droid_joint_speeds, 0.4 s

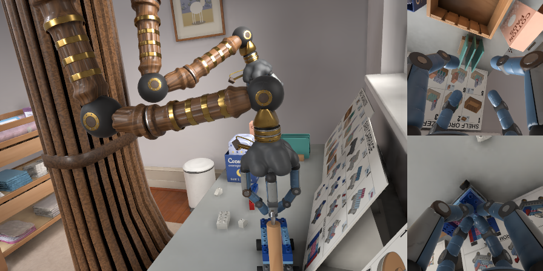R joints 9 7 -17 94 2 -99 -6, 613 -187 123, 0 0 -100, 97 24 0, 9, tips 0 -17 179, 17 0 179, 0 11 173, -17 0 179. L joints 93 -23 -54 131 -12 -97 -72, 499 419 266, 28 14 -95, -88 42 -20, 80, tips 0 50 179, 50 0 179, 0 -50 179, -50 0 179. Torso joints 574. Camera 752 -835 526, -40 87 -29, 92 38 -13

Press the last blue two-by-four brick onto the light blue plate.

[0.00, 0.00, 0.00, -0.09, 0.00, 0.10, 0.00, 0.93, 0.000, 0.000, 0.000, 0.000, 0.000, 0.000, 0.000, 0.009, 0.008, 0.000, 0.000, 0.000, 0.00, 0.00, 0.00, 0.00, 0.00, 0.00, 0.00, 0.59, 0.000, 0.000, 0.000, 0.000, 0.000, 0.000, 0.000, 0.000, 0.000, 0.000, 0.000, 0.000, 0.000]
